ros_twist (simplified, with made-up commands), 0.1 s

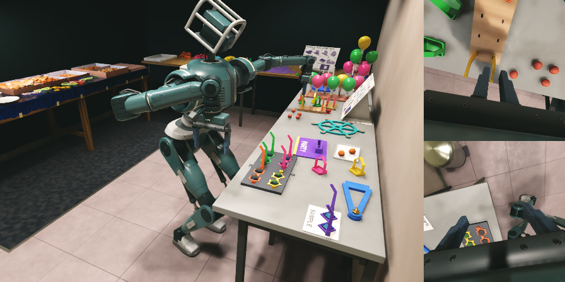R 356 -387 920, 0 0 -100, -97 -24 0, 100. L 182 778 836, 0 0 -100, 31 -95 0, 19. Base. Camera 917 -1056 1349, -58 70 -42, 77 64 1

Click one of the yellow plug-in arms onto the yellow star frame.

right_twist: {linear: {x: 0.000, y: 0.000, z: 0.000}, angular: {x: 0.00, y: 0.00, z: 0.00}}
right_gripper: {position: 0.100}
left_twist: {linear: {x: -0.005, y: -0.001, z: -0.117}, angular: {x: 0.01, y: -0.04, z: -0.05}}
left_gripper: {position: 0.019}
cmd_vel: {linear: {x: 0.000, y: 0.000}, angular: {z: 0.00}}
